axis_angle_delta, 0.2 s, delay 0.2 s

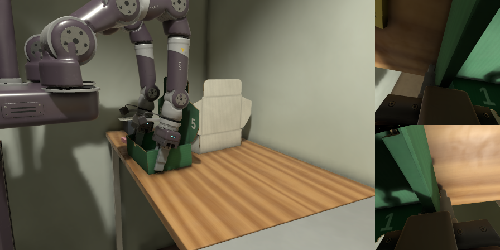R 305 -162 24, -30 4 -95, -12 -99 0, 14. L 330 67 25, -29 4 -96, -12 -99 0, 14. Base. Camera -81 -869 323, 57 80 -20, 82 -58 1

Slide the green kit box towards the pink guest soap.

right position: 0.0 -0.3 -0.1; rotation: -0.11 -0.95 0.29 0.5; gripper: 1.2
left position: 0.0 -0.2 0.1; rotation: 0.25 0.81 0.53 0.3; gripper: 1.2
base: 0.0 -0.1 0.0
